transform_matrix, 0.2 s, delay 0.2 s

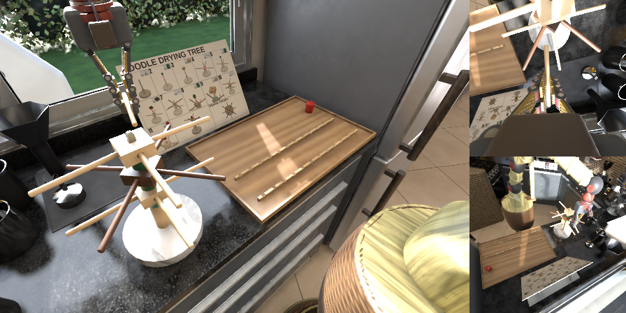R 623 327 284, 0 0 -100, 14 99 0, 9. Camera 115 404 536, 61 -43 -67, -58 -81 -1
matrix: -0.989 0.145 0.001 0.623 0.145 0.989 -0.002 0.327 -0.001 -0.001 -1.000 0.284; gripper: 0.009

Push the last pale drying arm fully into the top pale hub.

matrix: -0.999 -0.044 0.006 0.609 -0.044 0.999 -0.003 0.368 -0.006 -0.004 -1.000 0.284; gripper: 0.000
